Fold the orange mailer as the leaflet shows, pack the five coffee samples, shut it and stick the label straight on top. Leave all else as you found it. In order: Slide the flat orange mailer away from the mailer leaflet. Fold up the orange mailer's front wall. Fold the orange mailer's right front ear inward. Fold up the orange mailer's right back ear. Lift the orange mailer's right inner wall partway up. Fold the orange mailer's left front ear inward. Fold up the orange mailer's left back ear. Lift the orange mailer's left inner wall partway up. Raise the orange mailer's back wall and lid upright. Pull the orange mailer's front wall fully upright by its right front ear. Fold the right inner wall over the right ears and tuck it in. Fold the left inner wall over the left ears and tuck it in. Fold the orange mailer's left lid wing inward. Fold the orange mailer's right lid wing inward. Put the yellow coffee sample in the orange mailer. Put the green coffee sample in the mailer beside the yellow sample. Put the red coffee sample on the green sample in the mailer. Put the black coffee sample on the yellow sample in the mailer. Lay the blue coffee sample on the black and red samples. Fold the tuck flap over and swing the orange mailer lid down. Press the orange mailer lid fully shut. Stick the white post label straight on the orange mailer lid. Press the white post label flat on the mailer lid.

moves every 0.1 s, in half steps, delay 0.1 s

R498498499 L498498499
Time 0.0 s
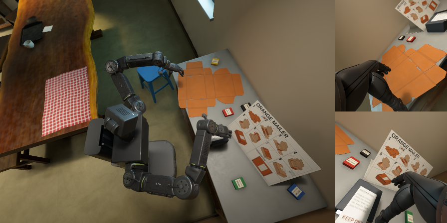C564 R540728318500600500600500506081t513490603i518589604m503590605r489590602l476588586e489690245 L477726425500600500400500494081t513510603i518411604m503410605r489410602l476412586e379687420

R498496499 L498496499
R498488499e501490502 L498488499e502490501
R497478497e500480500 L499476496e502478501
R497464497e500466500 L497464497e502464501
R497454497e501456502 L497454497e502456501
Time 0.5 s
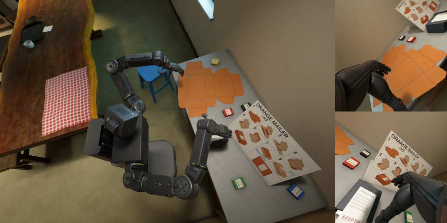C564 R540726318500600500600500506081t513490603i518589604m503590605r489590602l476588586e489687244 L477723425500600500400500494081t513510603i518411604m503410605r489410602l476412586e379684420

R499444498e501448502 L498444499e502450501
R499434498e499444504 L498434499e502446501
R498438499e499444502 L499436498e502446501
R498442499e501448502 L499442496e502448501
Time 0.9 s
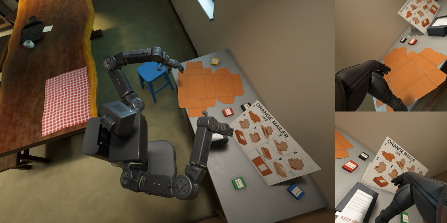C564 R540716318500600500600500506081t513490603i518589604m503590605r489590602l476588586e489678245 L477713425500600500400500494081t513510603i518411604m503410605r489410602l476412586e379675420

R497448497e501448502 L499448496e502448501
R499446498e501450502 L497448497e500448500
R497446497e501448502 L498446499e502448499
R498448499e501450502 L498446499e502450501
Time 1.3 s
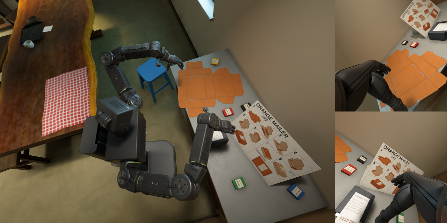C564 R540706318500600500600500506081t513490603i518589604m503590605r489590602l476588586e489668245 L477704425500600500400500494081t513510603i518411604m503410605r489410602l476412586e379666420

R497448497e501450502 L498446499e502450501
R498450499e501450502 L498448499e502450501
R497450497e501452502 L497450497e501450502
R497448497e501450502 L497450497e502450501
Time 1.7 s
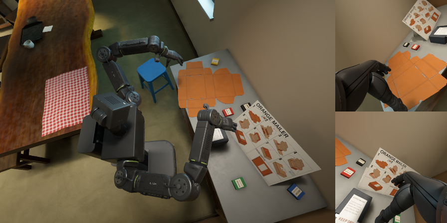C564 R540697318500600500600500506081t513490603i518589604m503590605r489590602l476588586e489660245 L477695425500600500400500494081t513510603i518411604m503410605r489410602l476412586e379657420

R499448496e501450502 L497448497e502450501
R499446498e501450502 L498446499e502450501
R498448499e501450502 L499446498e502448501
R498450499e501450502 L499448498e502448501
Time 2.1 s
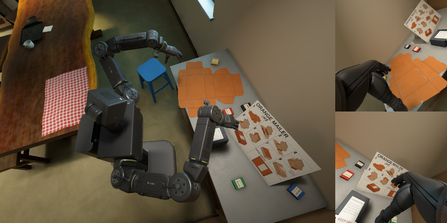C564 R540688318500600500600500506081t513490603i518589604m503590605r489590602l476588586e489651245 L476686425500600500400500494081t513510603i518411604m503410605r489410602l476412586e379648420

R497450497e501450502 L499450496e502450501
R497450497e501452502 L497450497e501452502
R497450497e501452502 L497450497e501452502
R497450497e501452502 L497448497e502450501
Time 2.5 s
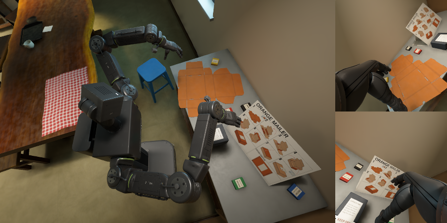C564 R540680318500600500600500506081t513490603i518589604m503590605r489590602l476588586e489642245 L477678425500600500400500494081t513510603i518411604m503410605r489410602l476412586e379640420

R498452499e501452502 L498452499e502450501
R498460499e502456501 L498460499e501450502
R498472499e502466501 L498472499e501462502
R497484497 L497484497
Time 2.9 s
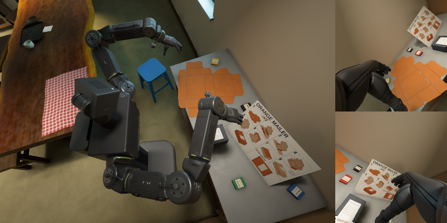C564 R540672318500600500600500506081t513490603i518589604m503590605r489590602l476588586e489634245 L477670425500600500400500494081t513510603i518411604m503410605r489410602l476412586e379631420

hold
hold
hold
hold
B501504502
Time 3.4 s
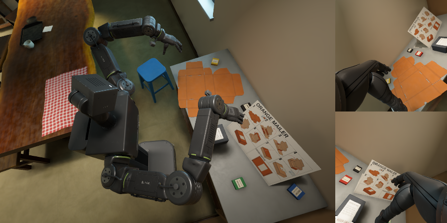C564 R540671318500600500600500506081t513490603i518589604m503590605r489590602l476588586e489633244 L477669425500600500400500494081t513510603i518411604m503410605r489410602l476412586e379630420

B502511504
B503520508
B504529511
B506537514
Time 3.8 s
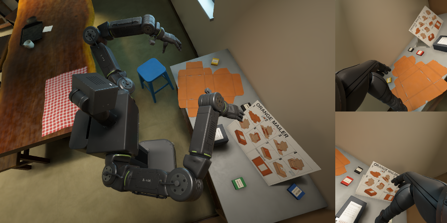C564 R541671324500600500600500508081t513490603i518589604m503590605r489590602l476588586e491633254 L475668431500600500400500492081t513510603i518411604m503410605r489410602l476412586e377630428

B507544517
B507549519
R498498501 B508553521
B509557522
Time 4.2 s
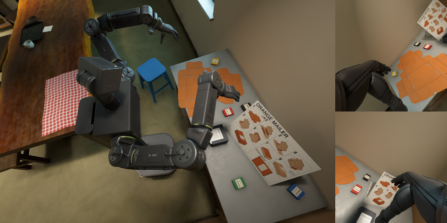C564 R541671353500600500599500513081t513490603i518589604m503590605r489590602l476588586e496633280 L470669455500600500401500487081t513510603i518411604m503410605r489410602l476412586e372630447

B509559523
B508560523
B508559523
B508556522
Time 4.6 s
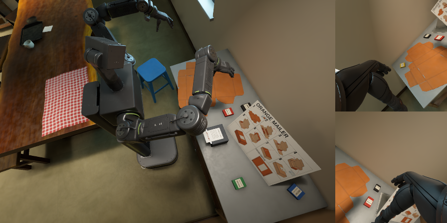C564 R539671388500600500598500520081t513490603i518589604m503590605r489590602l476588586e499633312 L462669486500600500402500480081t513510603i518411604m503410605r489410602l476412586e364630470

B508552520
B507548518
B506542516
B506535514
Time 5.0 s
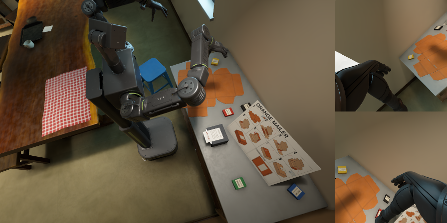C564 R536671418500600500597500525081t513490603i518589604m503590605r489590602l476588586e500633338 L453669511500600500403500475081t513510603i518411604m503410605r489410602l476412586e357630489

B505527511
B503518507
B501509503
hold
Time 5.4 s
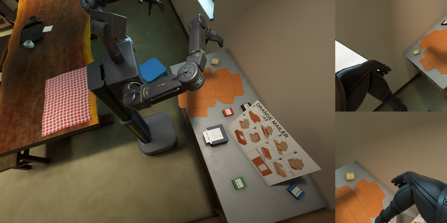C564 R534671433500600499596500528081t513490603i518589604m503590605r489590602l476588586e500633349 L448669523500600500404500472081t513510603i518411604m503410605r489410602l476412586e353630496

hold
hold
hold
hold
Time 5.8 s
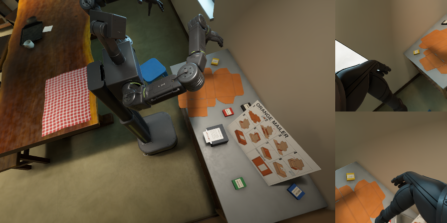C564 R534671431500600500596500528081t513490603i518589604m503590605r489590602l476588586e500633349 L448668522500600500404500472081t513510603i518411604m503410605r489410602l476412586e354630497

hold
hold
hold
hold
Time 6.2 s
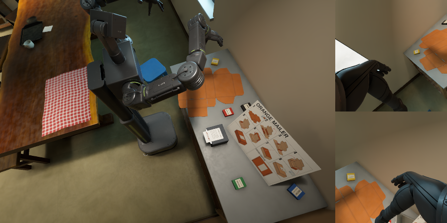C564 R533671432500600500596500528081t513490603i518589604m503590605r489590602l476588586e500633349 L448669523500600500404500472081t513510603i518411604m503410605r489410602l476412586e353630497

L502500499499502498500
L513504509499504496500
L528510517498508494500
L546518524499514490500e534538547
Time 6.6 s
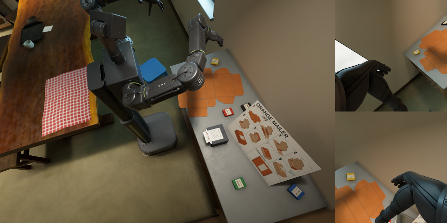C564 R533671432500600500596500528081t513490603i518589604m503590605r489590602l476588586e500633350 L449669524501600499404501473081t513510603i518411604m503410605r489410602l476412586e355632499

L564526530498518486500e546554560
L583538535500522484500e559570569
L600552537499524482500e574584573
L615568532498526480500e593596572
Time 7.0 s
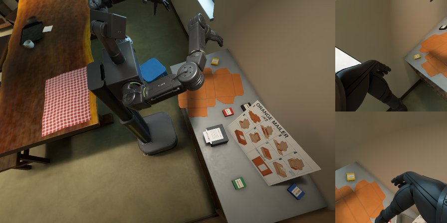C564 R533671432500600500596500528081t513490603i518589604m503590605r489590602l476588586e500633349 L461674530509600498402508484081t513510603i518411604m503410605r489410602l476412586e365643510

L632584525498526480500
L644602512498526480500
L656620492498528480500
L662634469499528482500e645628520
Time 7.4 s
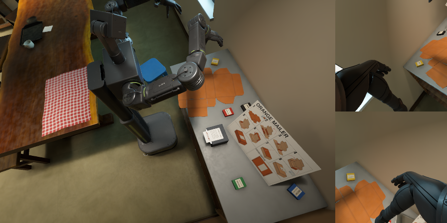C564 R533671432500600500596500528081t513490603i518589604m503590605r489590602l476588586e500633349 L485690534519598493402519500081t513510603i518411604m503410605r489410602l476412586e385663520

L663644444500528484500
L660648418503528487500
L653648393503528489500
L641644371504526491500
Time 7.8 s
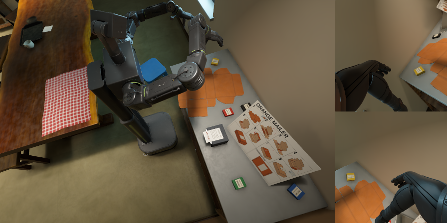C564 R534671432500600500596500528081t513490603i518589604m503590605r489590602l476588586e500633349 L513715525526596488405528517081t513510603i518411604m503410605r489410602l476412586e411684518

L624634357506526492500
L608620351507526494500
L588602353507524494500
L569586362507522496500
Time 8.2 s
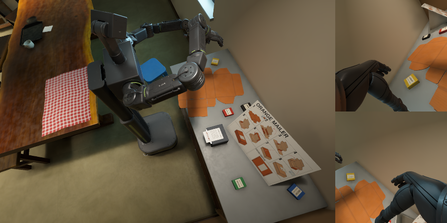C564 R534671432500600500596500528081t513490603i518589604m503590605r489590602l476588586e500633349 L535738501527595485411530533081t513510603i518411604m503410605r489410602l476412586e432698506

L553568377507518496500
L537548400505514496500
L522530430503510497500
L510514460
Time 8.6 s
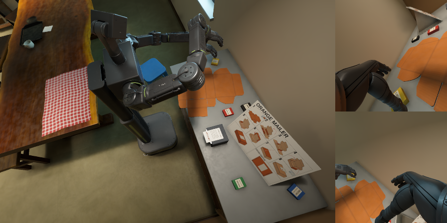C564 R534671432500600500596500528081t513490603i518589604m503590605r489590602l476588586e500633349 L545750481527595485415531543081t513510603i518411604m503410605r489410602l476412586e441704496

L503506482
hold
hold
hold
